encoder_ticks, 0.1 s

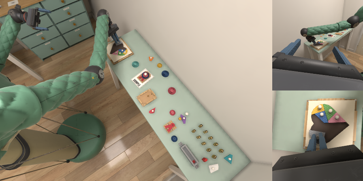R joints 41 -6 -41 57 -3 -112 127, 845 26 47, -5 -52 -85, -100 9 0, 11. L joints -13 22 23 118 105 -73 92, 570 371 267, 49 -87 -7, -83 -43 -37, 110. Torso joints 901. Base. Camera 288 -581 936, 30 23 -92, 59 -81 -1
2511,1978,1585,2693,2011,769,3488,11,1902,2294,2308,3385,3246,1217,3090,110,901,0,0,2048

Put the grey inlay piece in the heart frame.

2511,1977,1585,2690,2010,772,3488,7,1902,2294,2308,3385,3246,1217,3090,110,901,0,0,2048
